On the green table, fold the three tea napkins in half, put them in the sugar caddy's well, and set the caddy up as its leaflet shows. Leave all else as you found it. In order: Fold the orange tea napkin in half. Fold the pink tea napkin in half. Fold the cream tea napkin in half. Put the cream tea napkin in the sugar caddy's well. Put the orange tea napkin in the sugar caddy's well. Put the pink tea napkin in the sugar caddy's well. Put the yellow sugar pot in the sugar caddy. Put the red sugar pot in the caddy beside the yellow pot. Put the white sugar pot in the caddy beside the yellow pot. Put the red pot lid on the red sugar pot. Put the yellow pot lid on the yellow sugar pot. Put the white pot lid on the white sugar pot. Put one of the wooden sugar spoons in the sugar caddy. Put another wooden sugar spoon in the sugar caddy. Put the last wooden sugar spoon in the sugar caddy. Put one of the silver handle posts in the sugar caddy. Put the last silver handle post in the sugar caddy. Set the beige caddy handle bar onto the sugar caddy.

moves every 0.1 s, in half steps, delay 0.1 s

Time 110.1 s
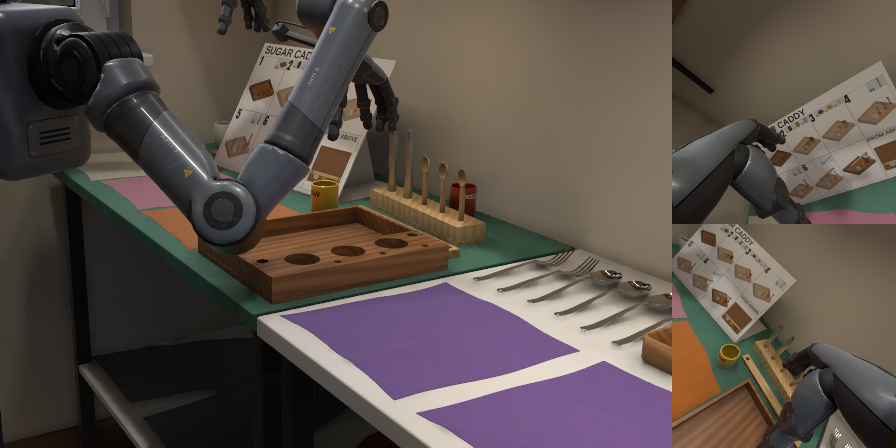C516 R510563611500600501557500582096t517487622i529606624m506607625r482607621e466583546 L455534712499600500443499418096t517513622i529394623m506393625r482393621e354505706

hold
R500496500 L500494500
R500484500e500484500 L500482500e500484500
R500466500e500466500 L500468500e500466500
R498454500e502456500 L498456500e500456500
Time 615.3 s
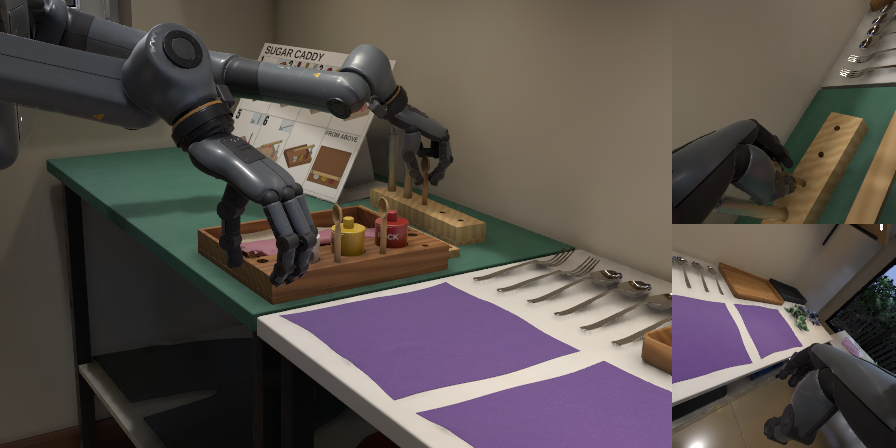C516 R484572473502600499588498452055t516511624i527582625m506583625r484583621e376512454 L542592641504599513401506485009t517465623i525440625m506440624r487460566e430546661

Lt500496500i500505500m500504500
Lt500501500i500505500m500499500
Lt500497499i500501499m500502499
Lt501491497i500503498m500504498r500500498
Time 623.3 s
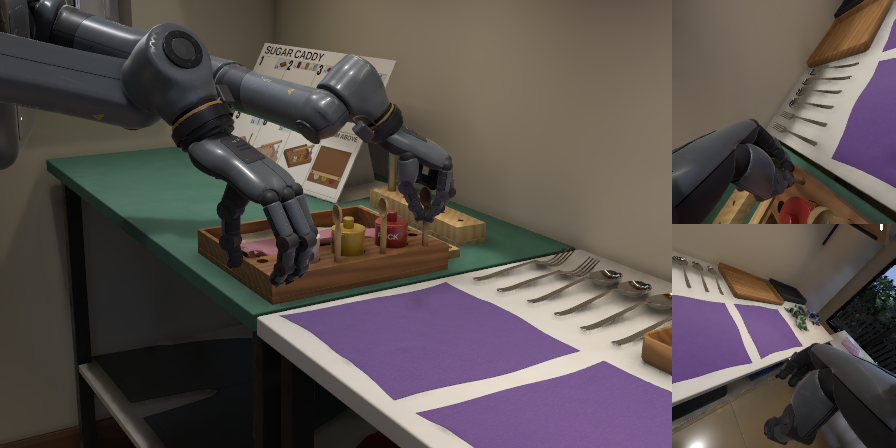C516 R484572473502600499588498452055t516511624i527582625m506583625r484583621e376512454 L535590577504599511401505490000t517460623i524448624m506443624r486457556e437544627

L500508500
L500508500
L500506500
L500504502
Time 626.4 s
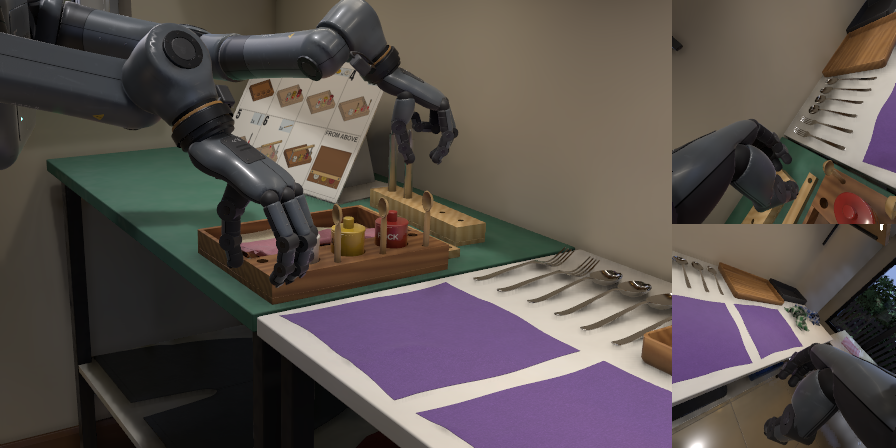C516 R484572473502600499588498452055t516511624i527582625m506583625r484583621e376512454 L534570591505600505401505491024t517473624i525433624m506433624r487459566e438540643

L498486577492504501500
L498486577492504501500
L500486577492502501500
L500488577
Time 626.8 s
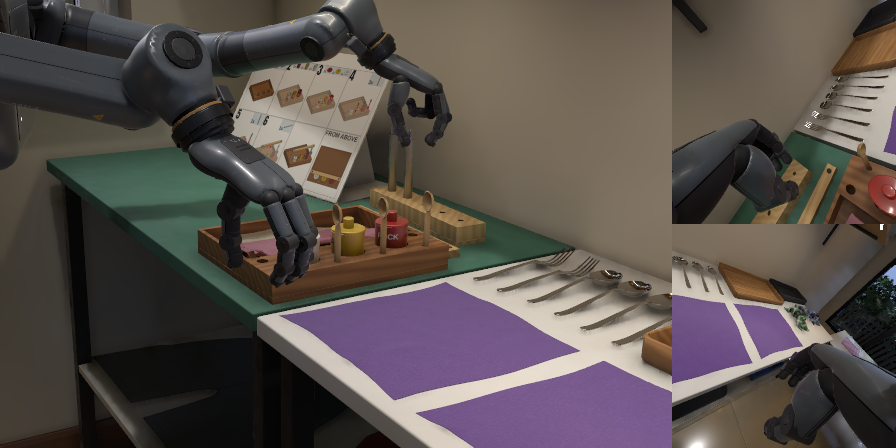C516 R484572473502600499588498452055t516511624i527582625m506583625r484583621e376512454 L534567608505600498400504493024t517473624i525433624m506433624r487459566e433542656

L500490575500502500500e482494541
L501492573504504501500e483490538
L502494576504504501500e486490532
L502494576504504501500
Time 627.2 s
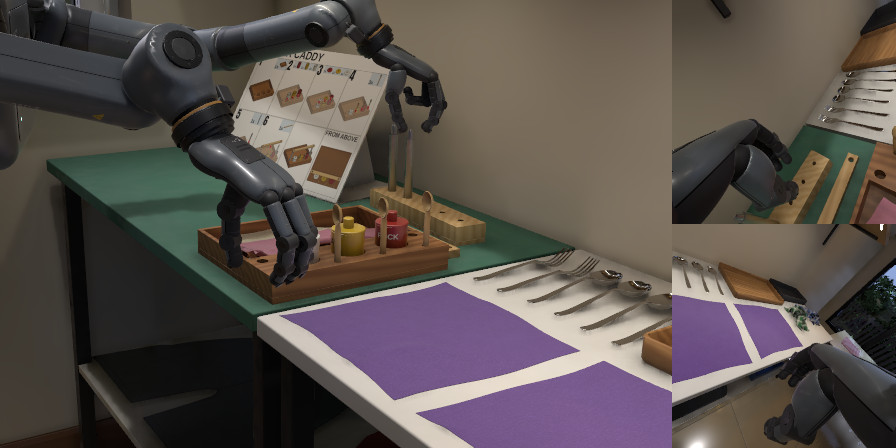C516 R484572473502600499588498452055t516511624i527582625m506583625r484583621e376512454 L534565624504600497400504495024t517473624i525433624m506433624r487459566e429541665

L502494576506504501500
L504494576
L503502574504502503500
L502512567504502503500
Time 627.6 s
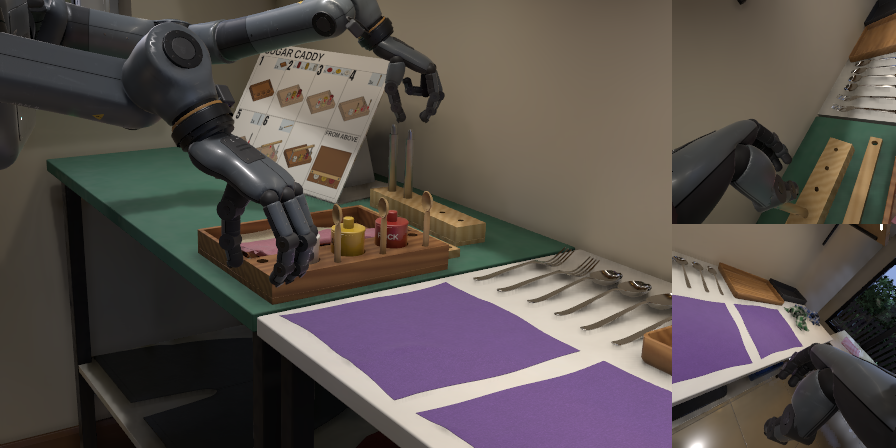C516 R484572473502600499588498452055t516511624i527582625m506583625r484583621e376511454 L535564641504600500400504498024t517473624i525433624m506433624r487459566e426539671

L503516551
L502516533
L501510516
L499504506
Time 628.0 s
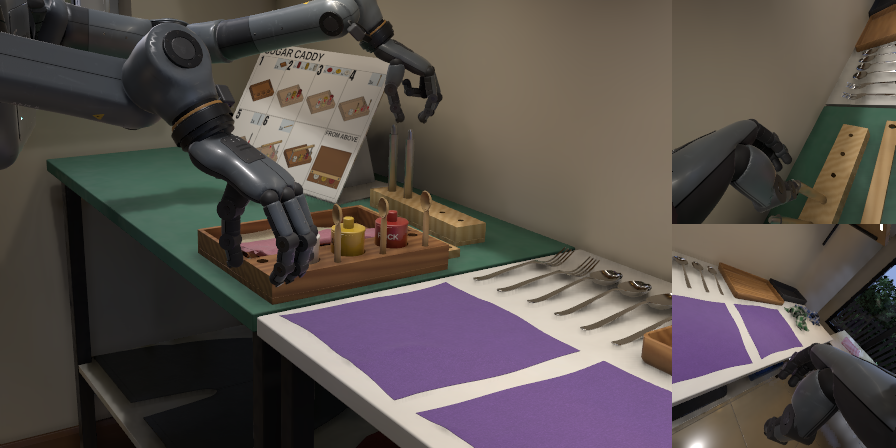C516 R484572473502600499588498452055t516511624i527582625m506583625r484583621e376511454 L535567652502600501400502499024t517473624i525433624m506433624r487459566e424540673

hold
L500500500
hold
hold
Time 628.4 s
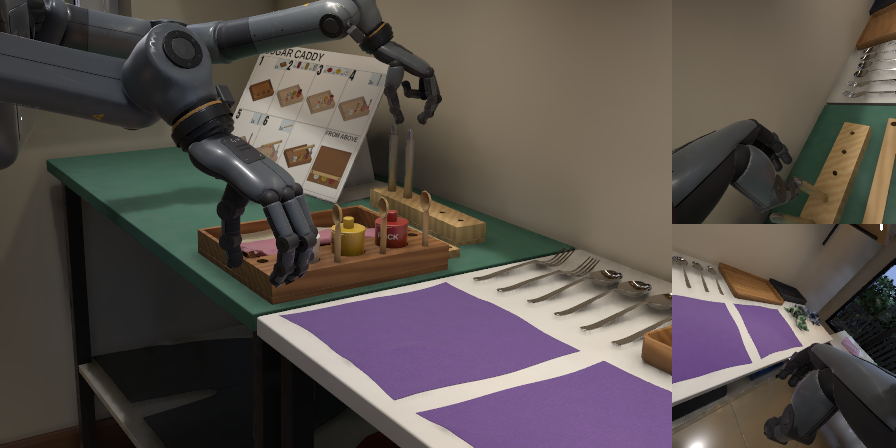C516 R484572473502600499588498452055t516511624i527582625m506583625r484583621e376511454 L535567653502600501400502499024t517473624i525433624m506433624r487459566e424540674

hold
hold
hold
hold
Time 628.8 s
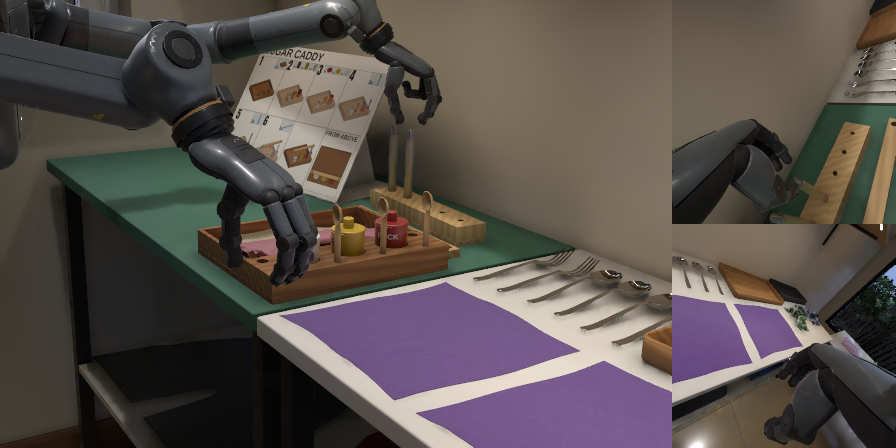C516 R484572473502600499588498452055t516511624i527582625m506583625r484583621e376511454 L535567653502600501400502499024t517473624i525433624m506433624r487459566e424540674

hold
hold
L500504500
L498508500500500498500
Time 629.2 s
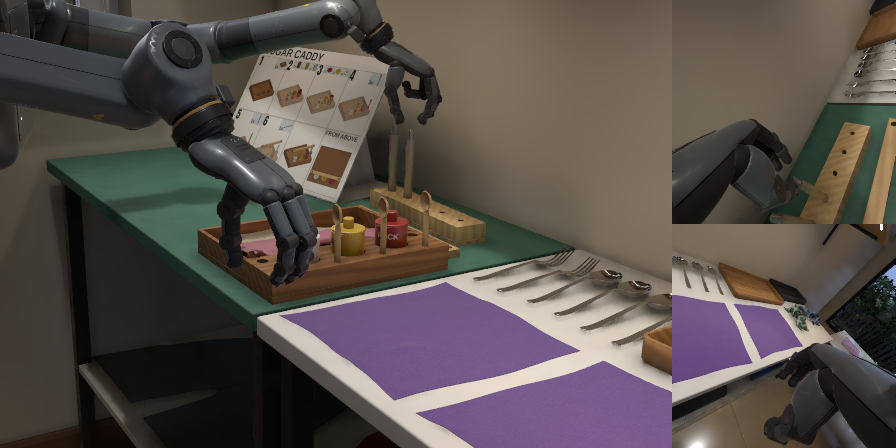C516 R484572473502600499588498452055t516511624i527582625m506583625r484583621e376511454 L535567653502600501400502499024t517473624i525433624m506433624r487459566e424540674

L498516500
L498522500502500500500
L498526498502500500500
L500528498
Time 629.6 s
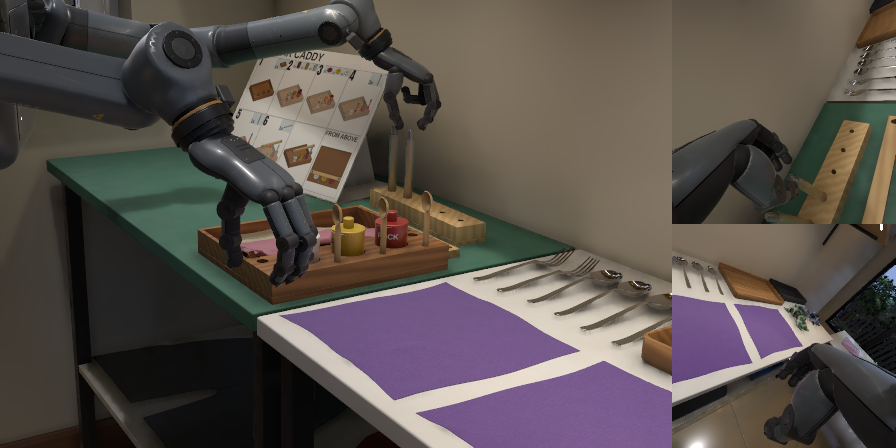C516 R484572473502600499588498452055t516511624i527582625m506583625r484583621e376511454 L535570653503600502400503499024t517473624i525433624m506433624r487459566e424542674

L500528500
L500528500
L500526500
L500524500
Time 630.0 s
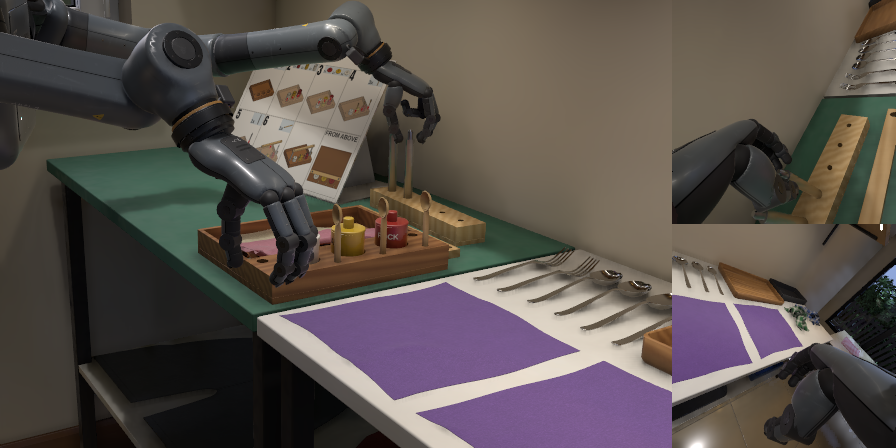C516 R484572473502600499588498452055t516511624i527582625m506583625r484583621e376511454 L535577653503600502400503499024t517473624i525433624m506433624r487459566e423544674

L500520500e497500504
L500512500e497498504
hold
hold
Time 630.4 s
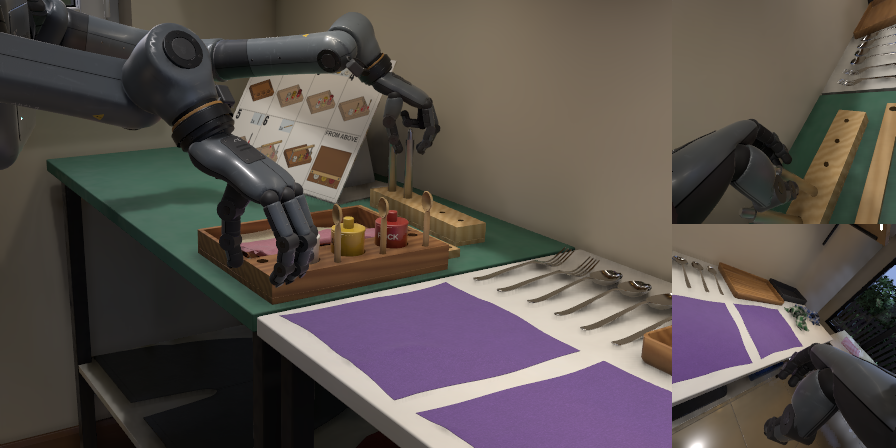C516 R484572473502600499588498452055t516511624i527582625m506583625r484583621e376511454 L535581653503600502400503499024t517473624i525433624m506433624r487459566e422545674

L500500500
hold
Lt500497500i500502500m500502500
Lt500495500i500504500m500505500
Lt500495500i500504500
Lt500495500i500504500m500505500
Lt500496500i500504500m500505500
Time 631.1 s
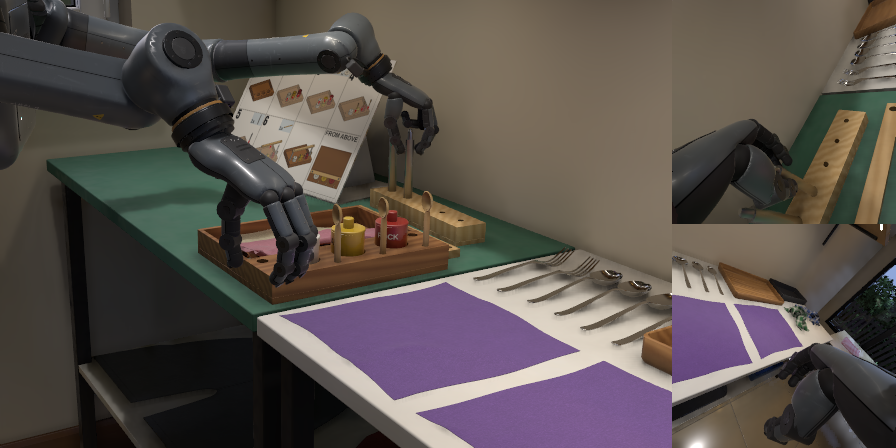C516 R484572473502600499588498452055t516511624i527582625m506583625r484583621e376511454 L535581653503600502400503499016t517469624i525436624m506437624r487459566e422545674

Lt500496500i500504500m500505500
Lt500501500i500505500m500499500
Li500505500m500499500
Li500505500
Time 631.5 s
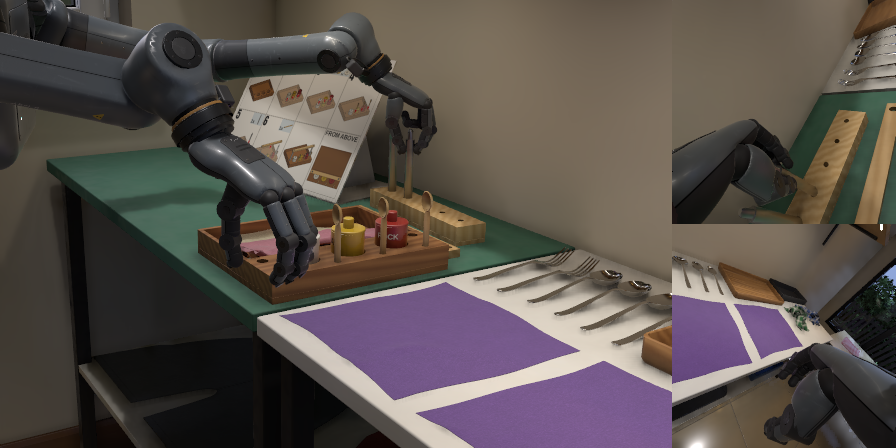C516 R484572473502600499588498452055t516511624i527582625m506583625r484583621e376511454 L535581653503600502400503499011t517467624i525441625m506440625r487459566e422545674

Li500505500
Lt501493499i500502499m500503499
Lt502484495i500506497m500508497r500500498
Lt502481494i499507497m500509496r500500497
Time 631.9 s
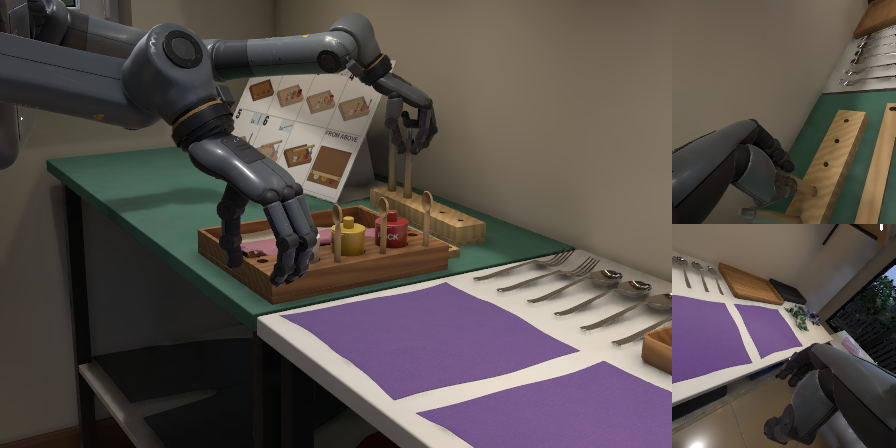C516 R484572473502600499588498452055t516511624i527582625m506583625r484583621e376511454 L535581653503600502400503499009t517468624i524446625m506439625r487459566e422545674

Lt502481493i499508497m500511495
Lt502479491i499508496m500513493r500500497
Lt502477490i499508496m500515493r500500497
Lt502476489i499508496m500516492
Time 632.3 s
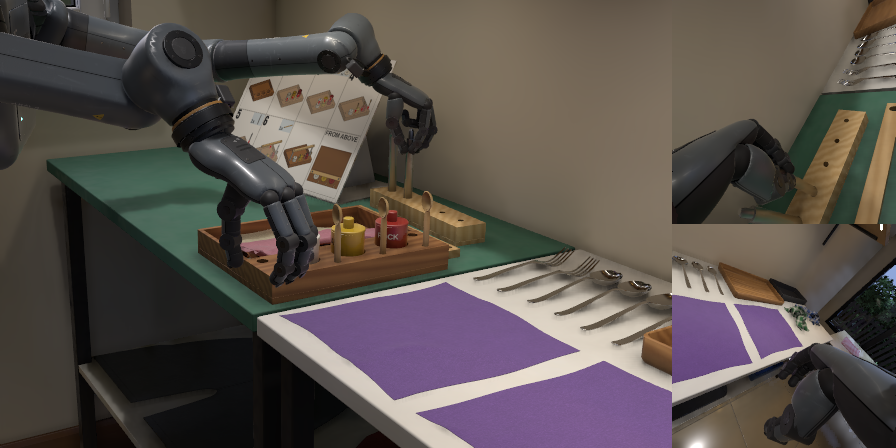C516 R484572473502600499588498452055t516511624i527582625m506583625r484583621e376511454 L535581653503600502400503499002t518463623i524450623m506439625r487459563e422545674

Lt502476490m500518492r500500497
Lt502476489m500518491
Li499508496r500499497
hold
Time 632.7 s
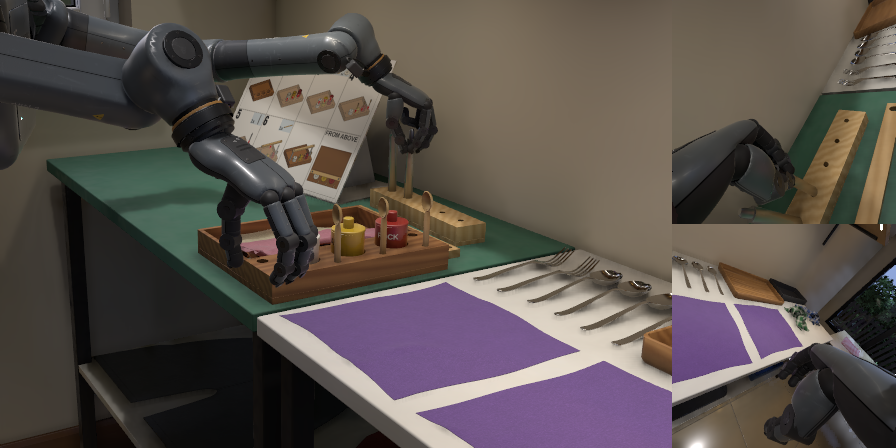C516 R484572473502600499588498452055t516511624i527582625m506583625r484583621e376511454 L535581653503600502400503499001t517462622i524452622m506439625r487459559e422545674

Lt502478491i499507497m500517492r500499498
hold
hold
hold
hold
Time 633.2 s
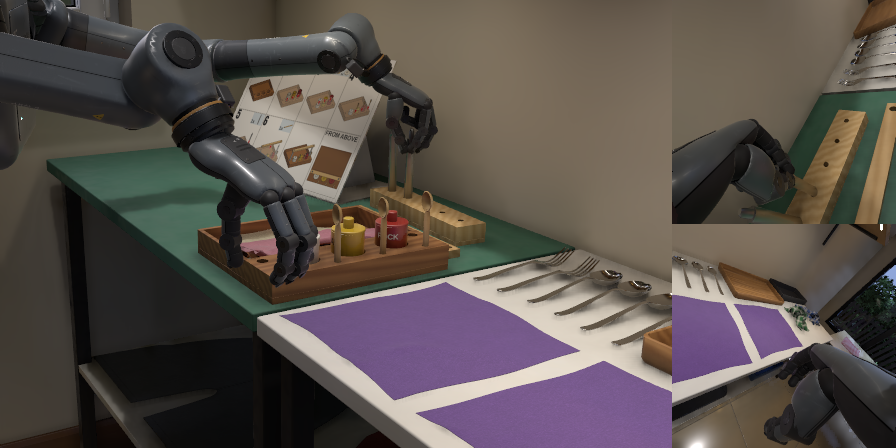C516 R484572473502600499588498452055t516511624i527582625m506583625r484583621e376511454 L535581653503600502400503499001t517463623i524452622m506439625r487458557e422545674

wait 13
L500496500
L500490500
L500484500
L498478502t501479491i499508496r500499500
L498474502
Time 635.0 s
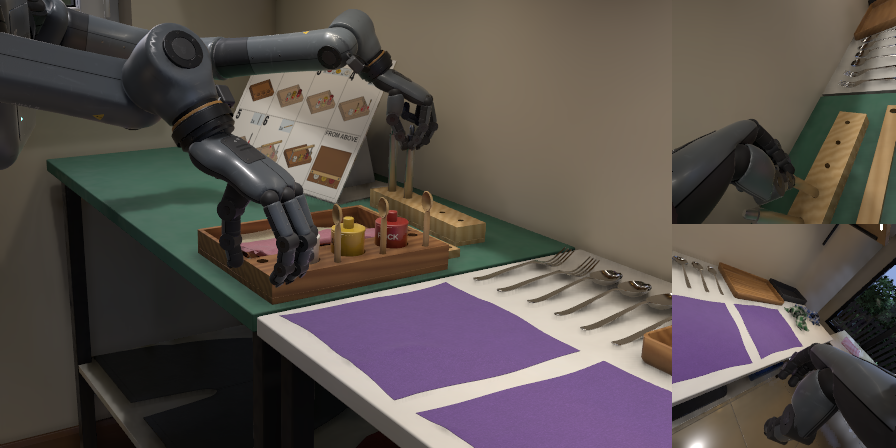C516 R484572473502600499588498452055t516511624i527582625m506583625r484583621e376511454 L535579653503600502400503499001t517463623i524452622m506439625r487458557e423545674

L500472500t502477490m500518491
L500472500t503474488i499509496m500520490
L500472500t503471486i499510495m500521489
L500474500t504469485i499511494m500522488
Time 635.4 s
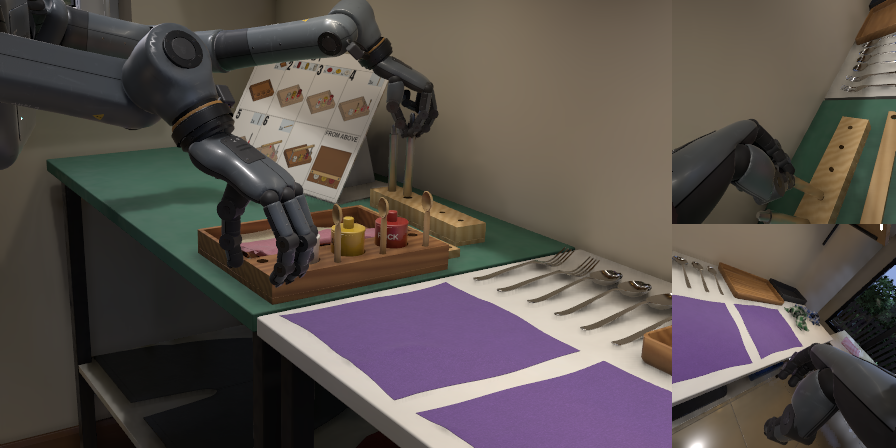C516 R484572473502600499588498452055t516511624i527582625m506583625r484583621e376511454 L535573653503600502400503499000t517462623i524452622m506439625r486457557e423542674

L500476500i499512494m500523488
L500482500
L500488500
Lt504468484
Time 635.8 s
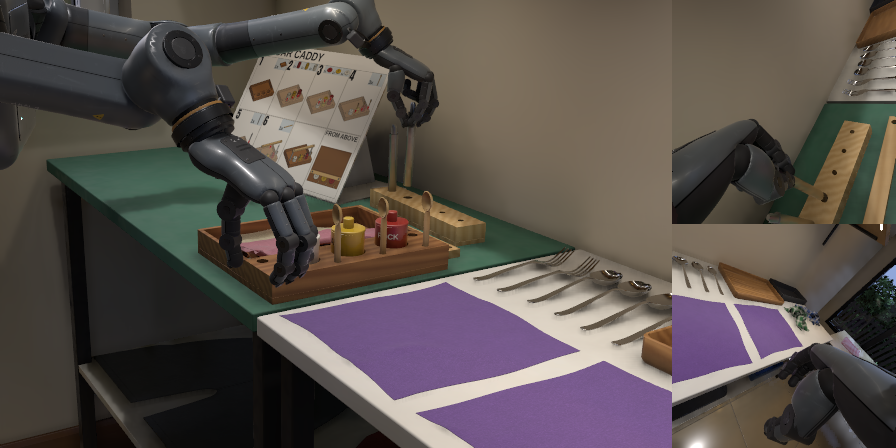C516 R484572473502600499588498452055t516511624i527582625m506583625r484583621e376511454 L535569653503600502400503499000t517462623i524453622m506439625r486457557e424540674

hold
L498500502
hold
L498498500
L499496492
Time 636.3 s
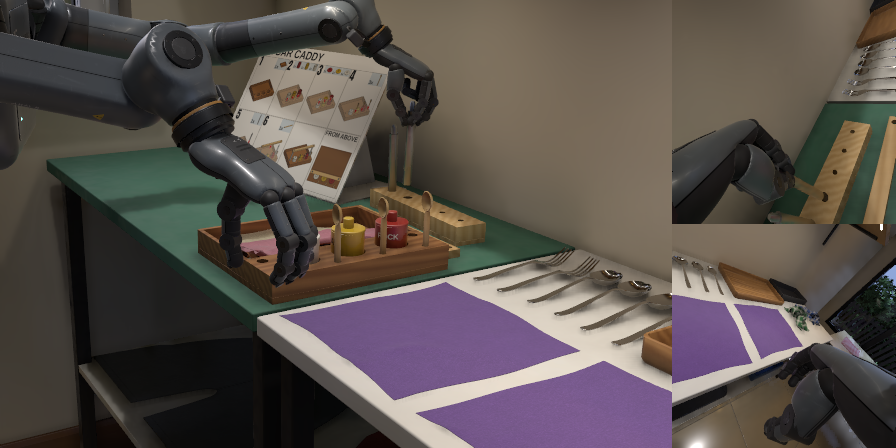C516 R484572473502600499588498452055t516511624i527582625m506583625r484583621e376511454 L535568653503600502400503499000t517462623i523453622m506439625r486457557e424540674

L497494481502500498500
L494490466503500496500
L490486453503500494500
L492486446505500495500
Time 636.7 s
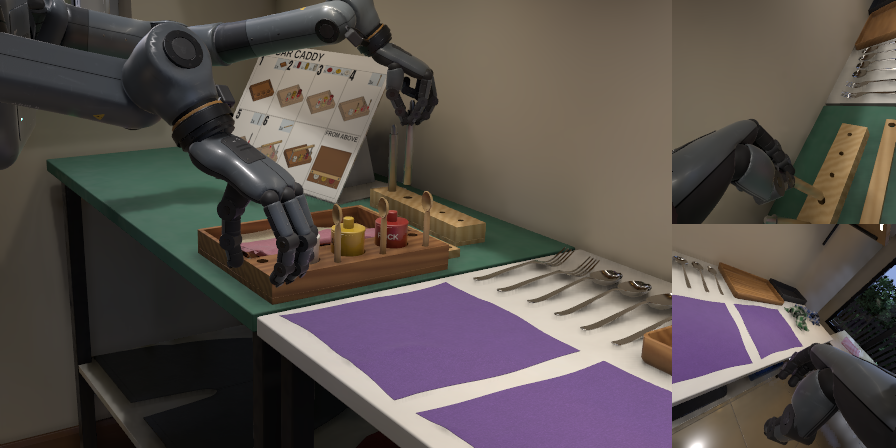C516 R484572473502600499588498452055t516511624i527582625m506583625r484583621e376511454 L535567649504600503400504499000t517462623i523453622m506439625r486457557e424541674

L492490444
L494494442
L497500440500502500500
L499500441
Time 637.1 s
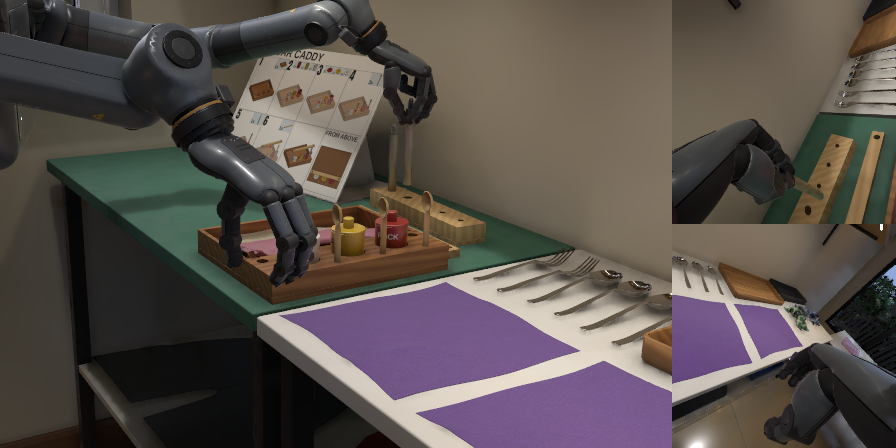C516 R484572473502600499588498452055t516511624i527582625m506583625r484583621e376511454 L533565639507600506400507499000t517462623i523453622m506439625r486457557e426541671

L497500440500502500500m500524487e514496480
L497500440500502500500
L496500442500502500500
L496500442500502500500
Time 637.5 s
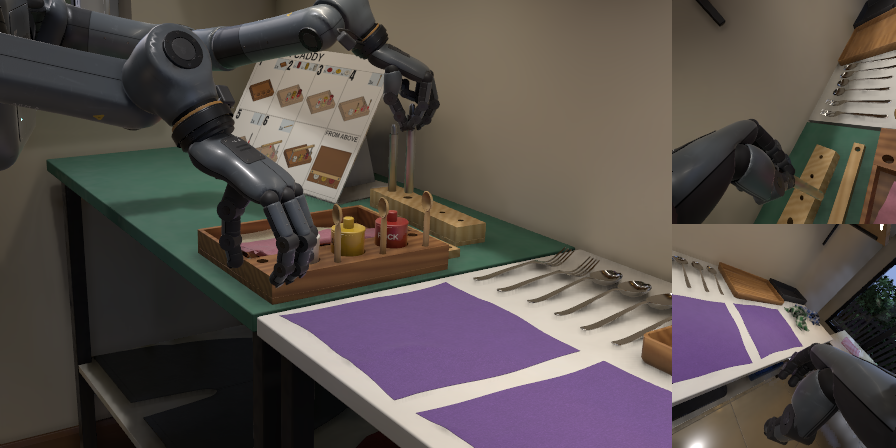C516 R484572473502600499588498452055t516511624i527582625m506583625r484583621e376512454 L533565626507600506400507500000t517463623i523453622m506439625r486457557e429541666

L497500440
L497500440500502500500
L496500442
L498500443500502500500
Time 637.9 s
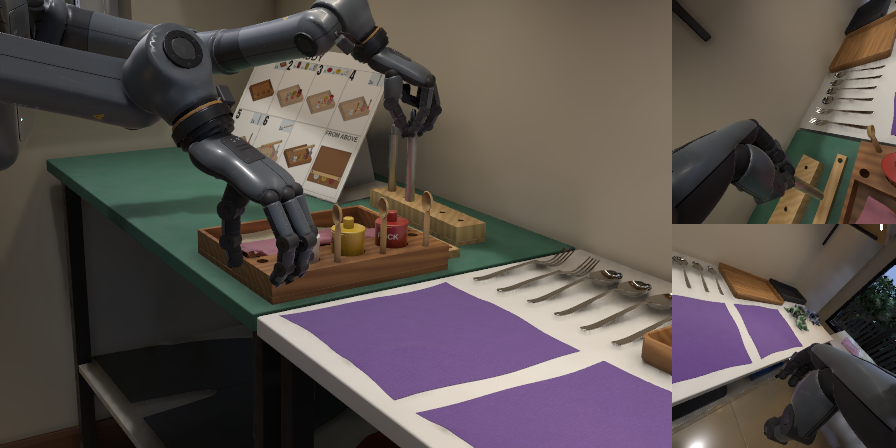C516 R484572473502600499588498452055t516511624i527582625m506583625r484583621e376512454 L532566612507600506400507501000t517463623i523453622m506439625r486457557e432542660

L499500441
L497500440500502500500
L496502442
L497512451500502500500
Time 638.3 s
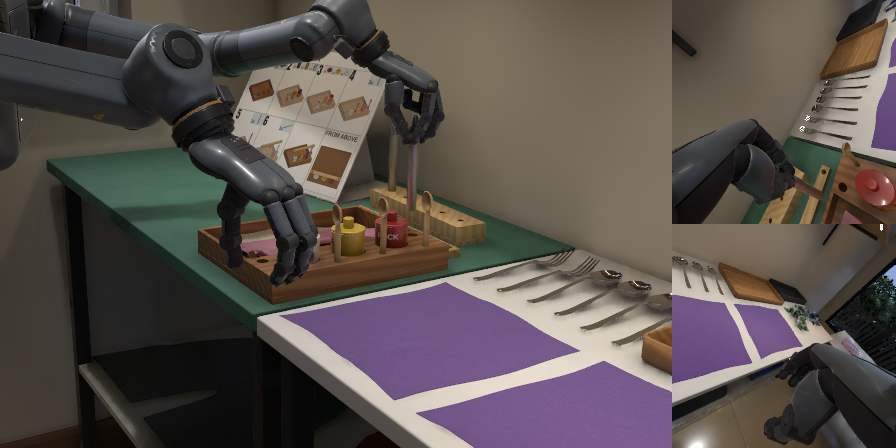C516 R484572473502600499588498452055t516511624i527582625m506583625r484583621e376512454 L532566599507600506400507503000t517463623i523453622m506439625r486457557e435541652

L497522461e504502480
L498524477
L499518492
hold
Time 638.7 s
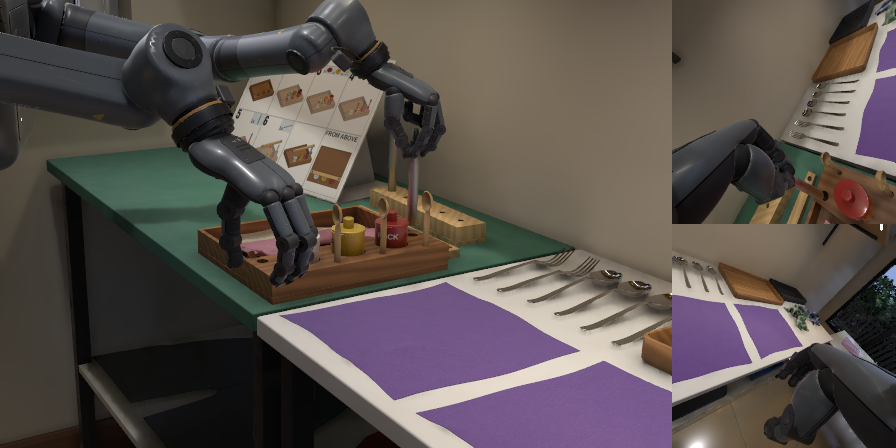C516 R484572473502600499588498452055t516511624i527582625m506583625r484583621e376512454 L531569590507600506400507504000t517463623i523453622m506439625r486457557e436542647

hold
L500500500
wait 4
L500500500
L500504500
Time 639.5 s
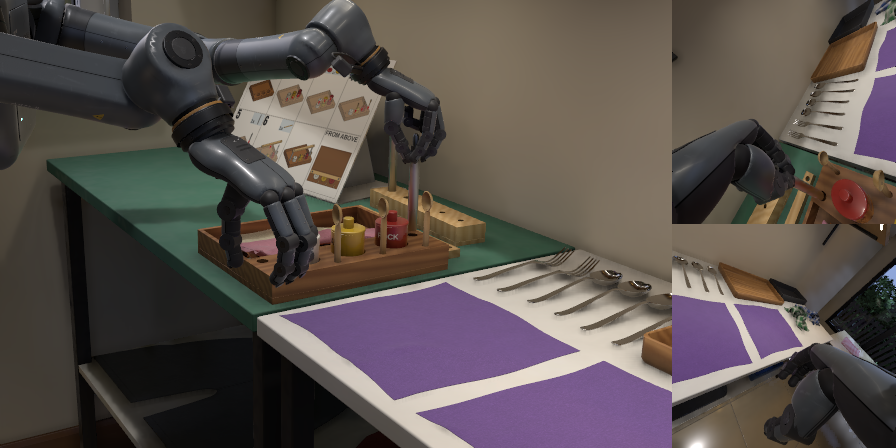C516 R484572473502600499588498452055t516511624i527582625m506583625r484583621e376512454 L531571590507600506400507504000t517463623i523453622m506439625r486457557e436542647

L500508498
L500510500
L500510500
L500510500
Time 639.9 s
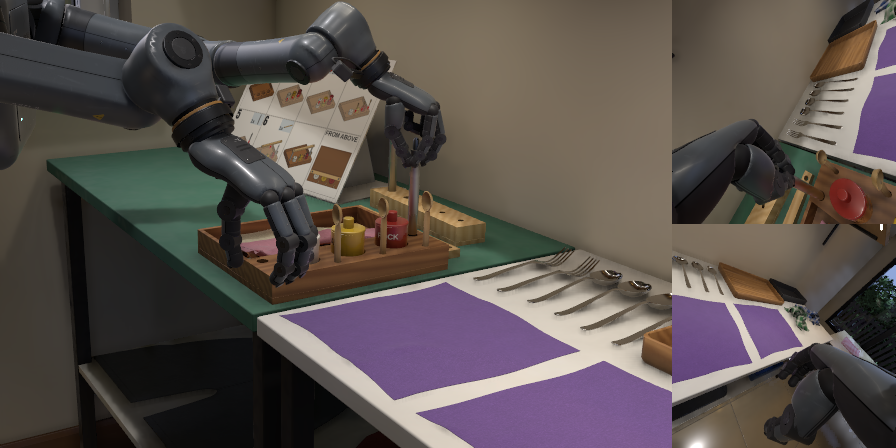C516 R484572473502600499588498452055t516511624i527582625m506583625r484583621e376512454 L531573590507600506400507504000t517463623i523453622m506439625r486457557e436543647

L500510500
L500510500t504469485m500524486
L500510500
L500510500
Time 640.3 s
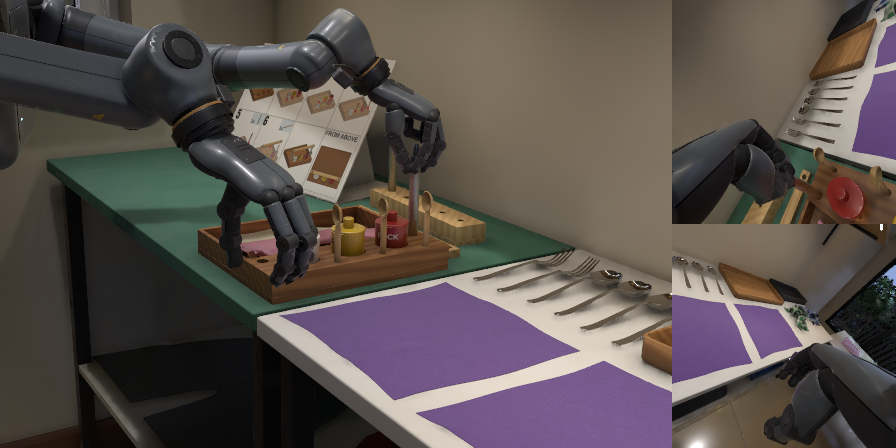C516 R484572473502600499588498452055t516511624i527582625m506583625r484583621e376512454 L531575590507600506400507504000t517463623i523453622m506439625r486457557e436544647

L500510500
L498510500
L498510500
L500510500
